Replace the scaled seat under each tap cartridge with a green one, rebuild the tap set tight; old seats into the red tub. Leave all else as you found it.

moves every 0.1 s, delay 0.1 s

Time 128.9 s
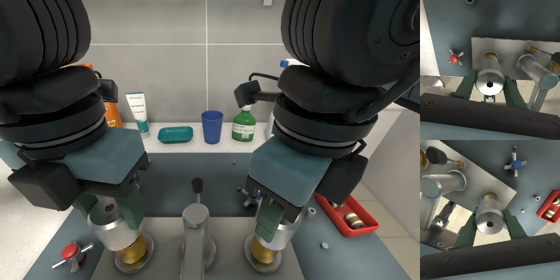C535 R523555281500600500571500570051e599510280 L470555281500600500599500484050e394515276

R500501500500499500500 L500501500
R500507500 L501507500
R499513500 L501514500
R499520500 L501520500
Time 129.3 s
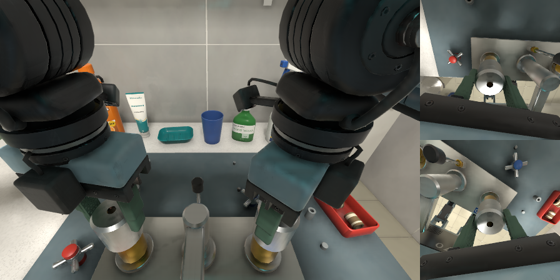C535 R523558281500600500570500571051e599512280 L471558281500600500599500484050e394516276

R500524500 L500524501e498508502
R500523501 L500523501
R500519500 L500518500
R500513500 L500513500
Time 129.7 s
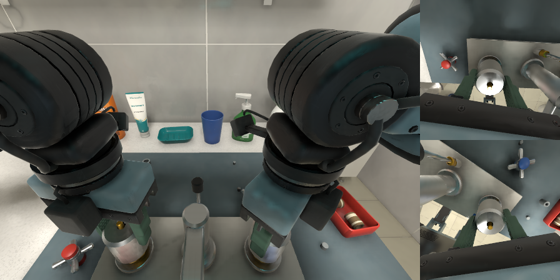C535 R523568281500600500570500571051e599517282 L471568282500600500599500484050e393520277

R500509500 L500510499
R500505500
L500501500
hold
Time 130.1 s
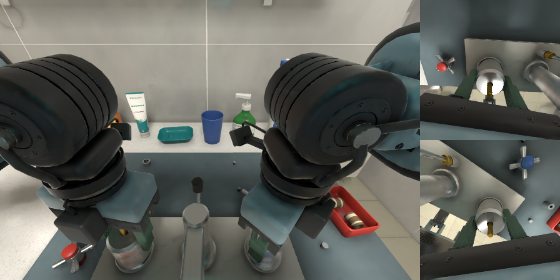C535 R523570282500600500570500571051e600518283 L471570281500600500599500484050e393522278

hold
R500502500500500500512 L500501500500500500512
hold
hold
hold
